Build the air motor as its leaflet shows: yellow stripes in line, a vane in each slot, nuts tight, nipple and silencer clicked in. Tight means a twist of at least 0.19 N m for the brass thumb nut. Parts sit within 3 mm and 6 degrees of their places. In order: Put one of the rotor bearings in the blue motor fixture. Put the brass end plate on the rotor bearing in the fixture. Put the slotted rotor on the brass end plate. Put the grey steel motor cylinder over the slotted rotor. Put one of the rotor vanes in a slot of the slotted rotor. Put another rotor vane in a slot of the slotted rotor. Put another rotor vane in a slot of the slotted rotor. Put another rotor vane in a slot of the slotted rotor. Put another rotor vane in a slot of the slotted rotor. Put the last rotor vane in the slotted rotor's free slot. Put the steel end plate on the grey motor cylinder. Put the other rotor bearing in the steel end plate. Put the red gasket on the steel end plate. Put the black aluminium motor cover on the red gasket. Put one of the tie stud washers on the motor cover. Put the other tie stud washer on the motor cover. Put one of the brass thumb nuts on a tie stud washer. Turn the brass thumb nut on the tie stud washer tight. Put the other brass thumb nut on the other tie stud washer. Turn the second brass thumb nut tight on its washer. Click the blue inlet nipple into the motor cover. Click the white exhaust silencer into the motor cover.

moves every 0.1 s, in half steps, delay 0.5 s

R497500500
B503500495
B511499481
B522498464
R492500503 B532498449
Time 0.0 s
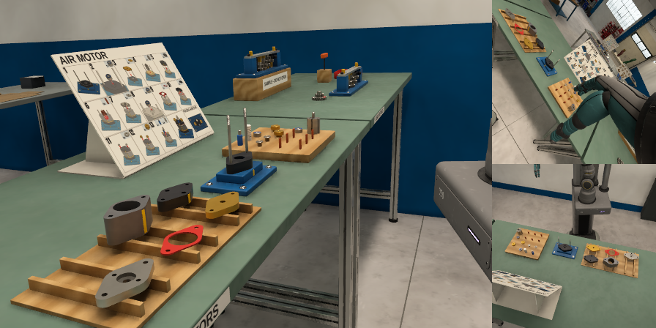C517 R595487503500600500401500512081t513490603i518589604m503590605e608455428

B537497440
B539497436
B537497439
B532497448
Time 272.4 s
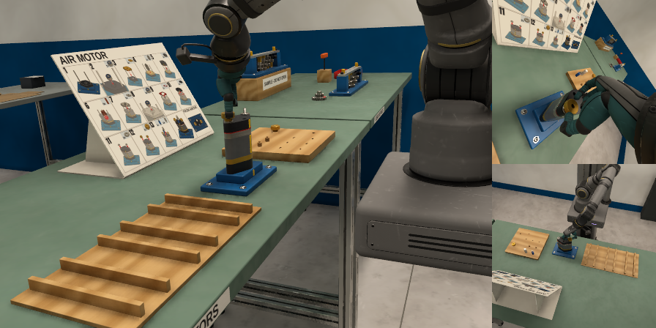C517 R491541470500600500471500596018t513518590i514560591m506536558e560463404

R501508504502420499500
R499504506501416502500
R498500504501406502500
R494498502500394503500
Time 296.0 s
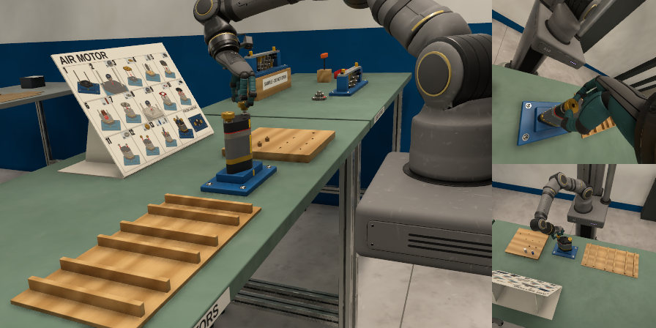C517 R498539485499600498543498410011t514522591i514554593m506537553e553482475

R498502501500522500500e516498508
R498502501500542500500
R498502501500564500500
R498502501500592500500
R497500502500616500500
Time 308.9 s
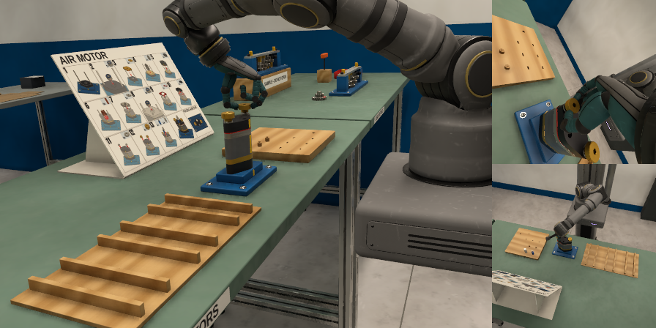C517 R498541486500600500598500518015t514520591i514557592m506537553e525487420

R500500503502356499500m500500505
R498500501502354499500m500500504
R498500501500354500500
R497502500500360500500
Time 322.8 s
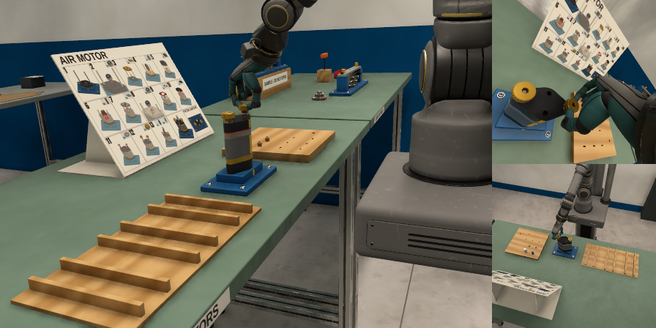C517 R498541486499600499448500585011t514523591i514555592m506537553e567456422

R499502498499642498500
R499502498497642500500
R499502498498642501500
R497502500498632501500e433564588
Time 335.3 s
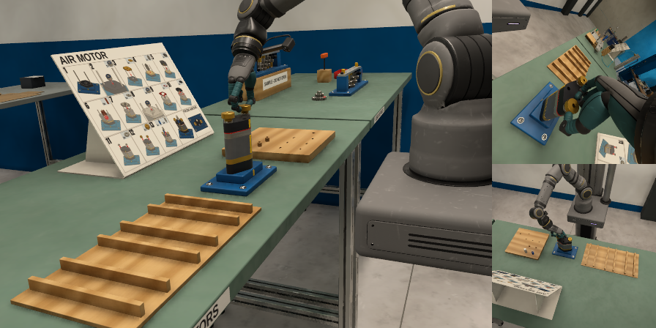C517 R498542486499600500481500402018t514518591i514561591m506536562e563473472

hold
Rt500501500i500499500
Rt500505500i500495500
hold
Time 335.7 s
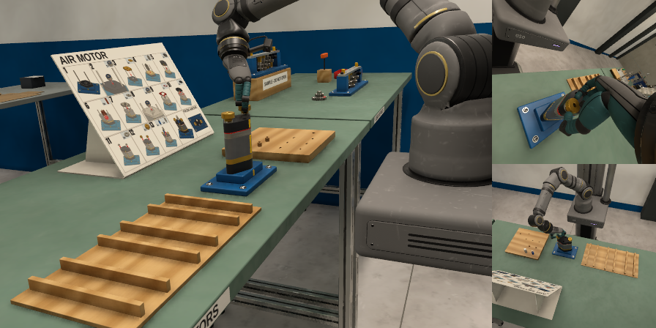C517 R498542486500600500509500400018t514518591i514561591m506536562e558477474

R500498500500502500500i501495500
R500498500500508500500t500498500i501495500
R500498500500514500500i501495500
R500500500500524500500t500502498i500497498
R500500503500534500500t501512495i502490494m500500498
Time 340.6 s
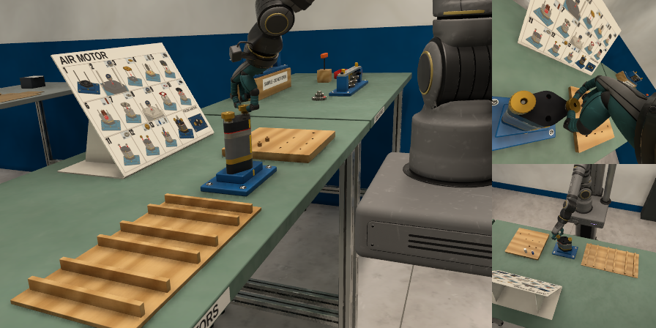C517 R498542486500600500453500588010t511523591i516554592m506538552e573455433

Rt502494500i497509500m500499505
Rt503497500i497505500m500500505
Ri498500500m500500505
Rt501501500m500500505
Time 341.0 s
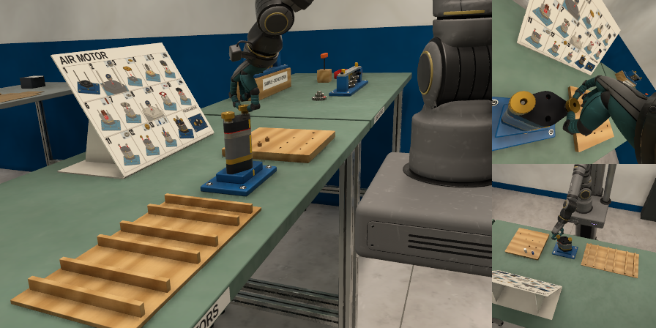C517 R498542486500600500454500589014t510521591i517557592m506538552e573455433

hold
hold
hold
hold
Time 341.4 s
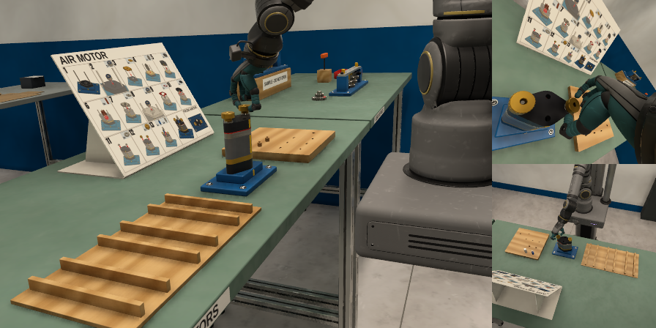C517 R498542486500600500454500589022t513515591i514563591m506537559e573455433

R500500503
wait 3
R500476507500498500500
R499454518500494500500
R494448555500476500500
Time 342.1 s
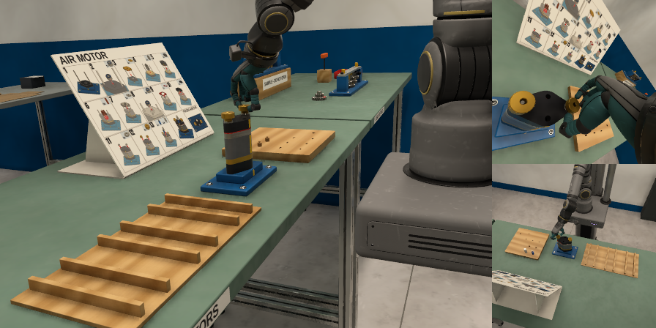C517 R498542486500600500454500589021t513516591i514563591m506537562e573455433

R487462597500458500500
R485486634500444500500
R487512652501438502500
R489546648501440502500
R490576637501444502500e531588684
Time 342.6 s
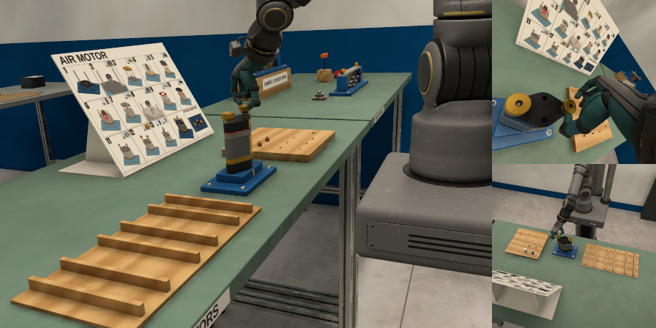C517 R498538488500600500452500588021t513516591i514563591m506537562e573455430

R489600623501450502500e525608671
R490608607501456502500e520620647
R494602579501466502500
R497586550503478500500
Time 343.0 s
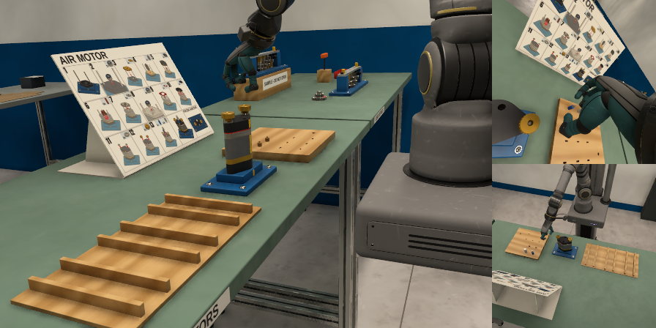C517 R496535508500600499428501570021t513516591i514563591m506537562e576459454

R498556524
R497530510
hold
hold
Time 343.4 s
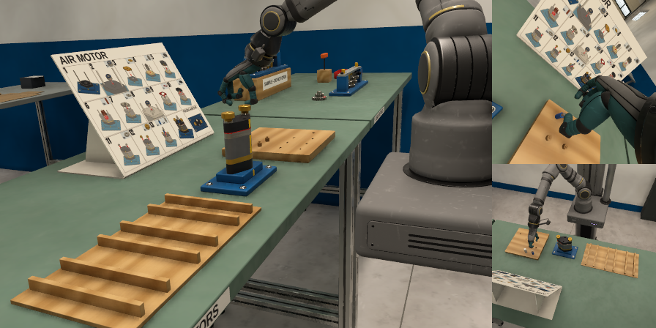C517 R494550527500600499412501548021t513516591i514563591m506537562e579477479

hold
hold
hold
R500498500
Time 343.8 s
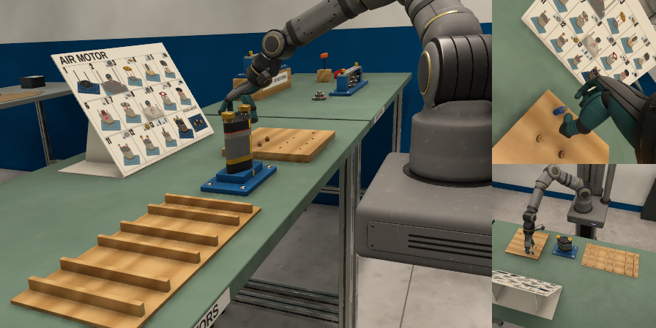C517 R494559532500600500409500541021t513516591i514563591m506537562e578482483

hold
hold
R499498498
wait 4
R498514501t501504500i500495500
R498528501
R498538501t501504500
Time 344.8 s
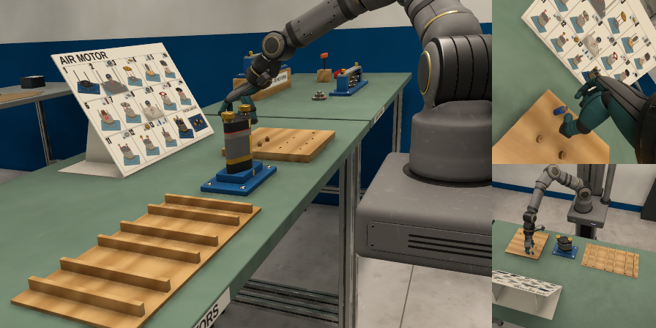C517 R494559532500600500409500541021t513516591i514563591m506537562e578482483

R500538500t500501499
R500526500498500501500t500507497i501493497m500500499
R500516500t500501500i500500501m500500501
Rt501504499i501495498m500500499
Rt500498501i499503501m500500501
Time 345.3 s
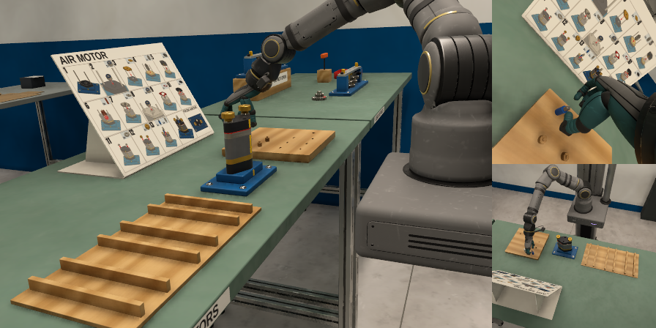C517 R493563532500600500409500541015t514519591i514558591m506537562e577483484

hold
hold
Rt500504501i500496501
hold
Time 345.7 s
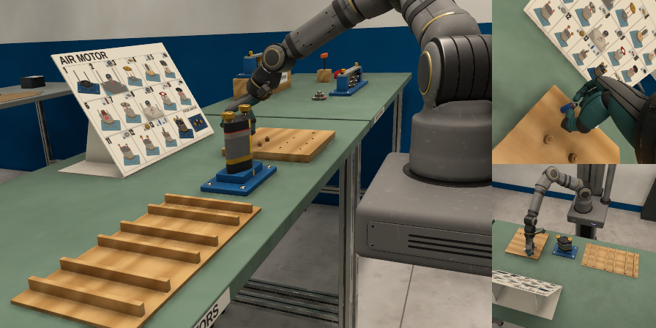C517 R493566532500600499409500541010t514523590i515555591m506537562e577485485

hold
Rt501503500i501495500
Ri501495500
Ri501495500
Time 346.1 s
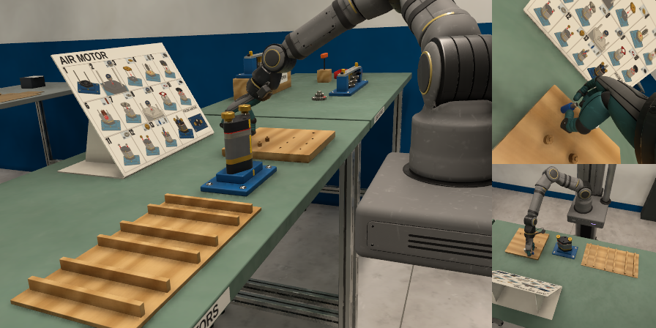C517 R493566532500600499409500541012t514522590i514556591m506537562e577485485

Rt500498499i500499499
Rt500501498i500498498m500500499
Rt500503497i500497497m500500497
Rt500504498
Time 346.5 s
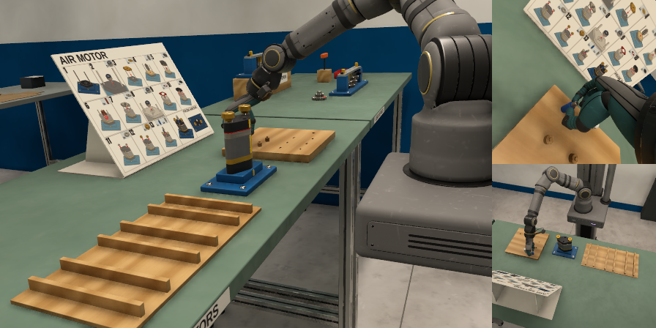C517 R493566532500600499409500541004t515527591i515550592m506537562e577485485

Rt500504499i500496499m500500497
Ri500497500m500500497
Ri501496499
Rt501505499m500500497
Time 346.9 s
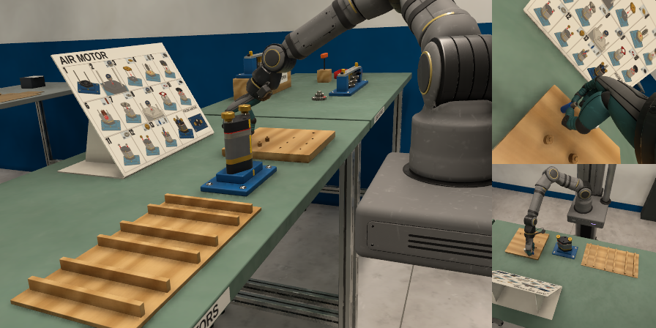C517 R493566532500600499409500541003t515526589i515548591m506537561e577485485

Ri501496498
hold
R499496498m500500498
R499472498
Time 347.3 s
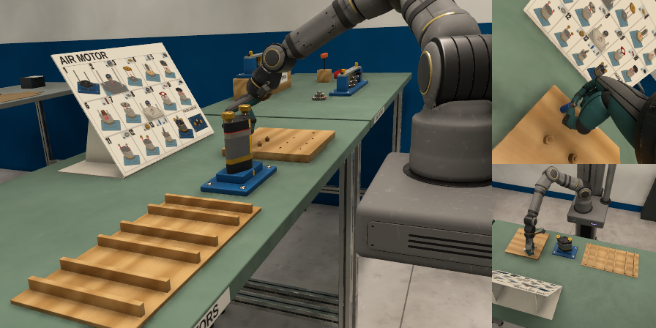C517 R493566532500600500409500541003t515527590i516548591m506537557e577485485

R499442496
R501406482m500501498
R503382460
R505376426
R506380398
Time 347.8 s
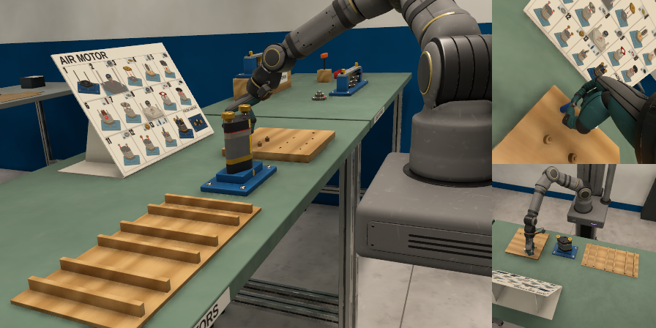C517 R493565532500600499409500541003t515527590i516548592m506537554e577484484

R508388377e532416399
R508398364e531424387
R511420354e529432378
R511446344e526446378
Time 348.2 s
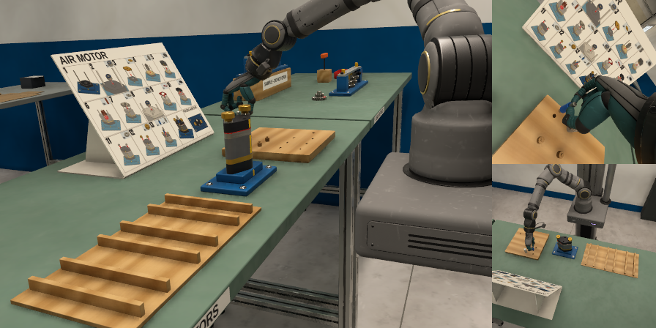C517 R494546524499600500409499541003t515527591i516548592m506538553e581475477

R510478340e530462393
R511502344
R510528380
R508544421
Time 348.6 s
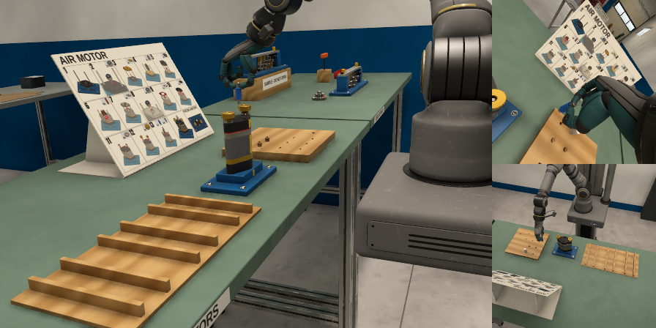C517 R495530506499600500409498541003t515527591i516548592m506538553e586462460

R504540459
hold
Rt500503498i500497499m500500501
Rt500503499m500500502
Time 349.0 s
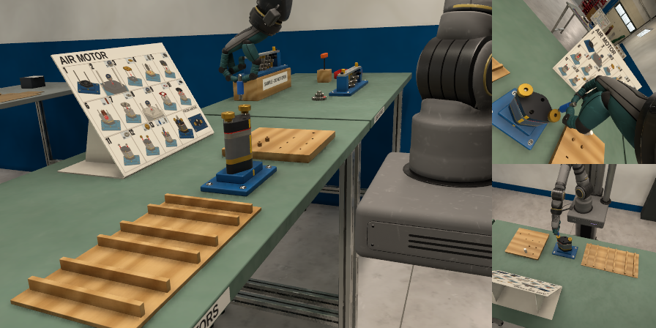C517 R497530480499600500409499542003t515527591i516548592m506538553e591457445

Rm500499503
Rm500499503
hold
hold
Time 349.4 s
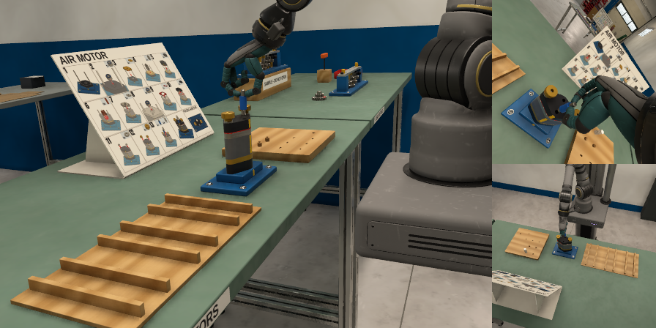C517 R498534476500600500409500541003t515527591i515548592m506538553e590457443

R500502503
hold
R500502503502500499500
R498500501
hold
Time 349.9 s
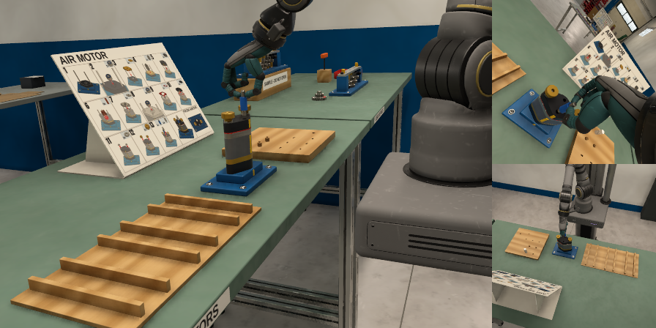C517 R498534476500600500409500541003t515527591i515548592m506537556e590457443

hold
hold
hold
hold
hold
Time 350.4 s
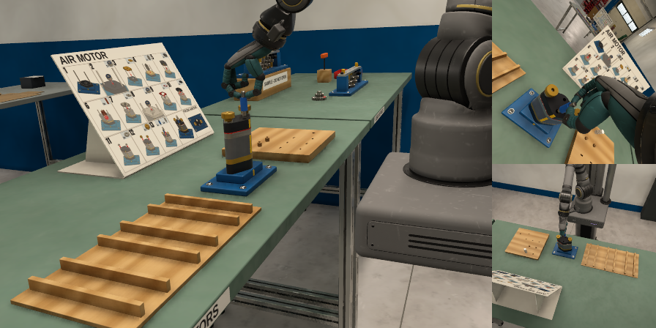C517 R498534477500600500409500541003t515527591i515548592m506537556e590456443

R500502503498500501500
R501504502500500503500
R501506502
R500506500
R498506501
R498506501
R498508501
R500508500
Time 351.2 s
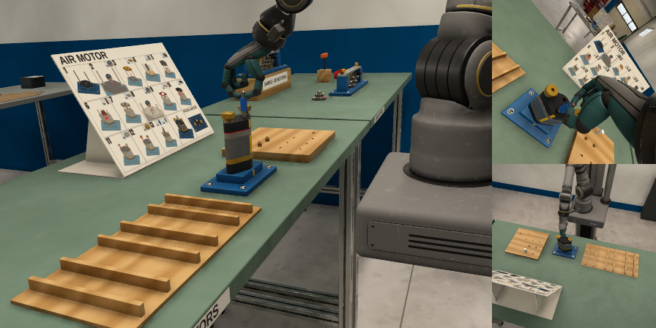C517 R498534477499600500409499541003t515527591i515548592m506537556e590457443

hold
hold
R500502503
hold
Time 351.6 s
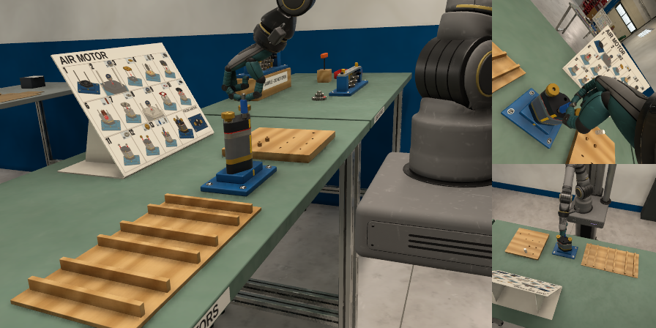C517 R498535477499600500409499541003t515527591i515548592m506537556e590456443

hold
hold
hold
R500504500t500504498i501496498m500500501
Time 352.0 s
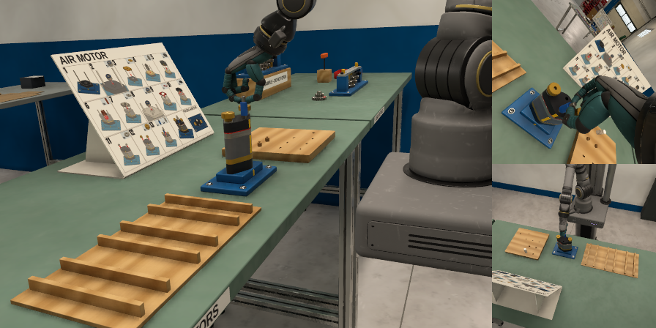C517 R498536477499600500409499541003t515527591i515548592m506537556e589456443

R500506500t500506497i501494497m500501500
R500510500m500501498
R498512501t500507497i501493497
R498514501t501507497m500500498
R498516501m500500498
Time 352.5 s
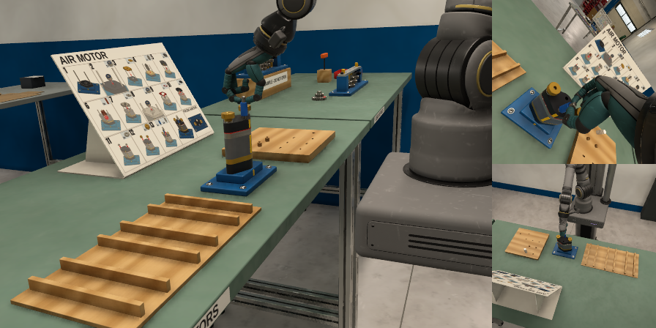C517 R498536477499600500409499541003t515527591i515548592m506537556e589456443

R500518503t501508496i502492496
R501522502t501510496i502491495
R500522500t501511496i502490495
R502522499t501512495i501488494
